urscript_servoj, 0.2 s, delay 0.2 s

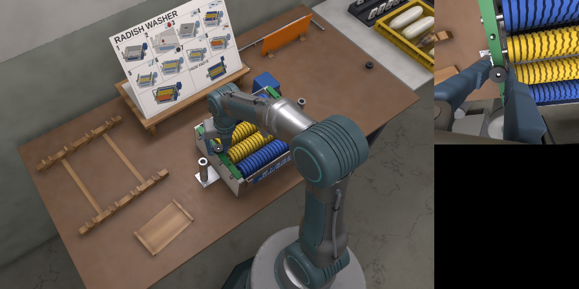R joints -7 9 118 1 53 -157, 454 57 147, 0 1 -100, -28 -96 -1, 30. Torso joints 72. Base. Camera -78 342 1172, 46 -23 -86, -44 -90 0
servoj([-0.1305, 0.1594, 2.0626, 0.0109, 0.9169, -2.7327])
rq_move(171)
set_torso([0.072])
set_base([0.000, 0.000, 0.0000])

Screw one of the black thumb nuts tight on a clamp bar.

servoj([-0.1367, 0.1514, 2.0700, 0.0096, 0.9154, -2.5071])
rq_move(179)
set_base([0.000, 0.000, 0.0001])
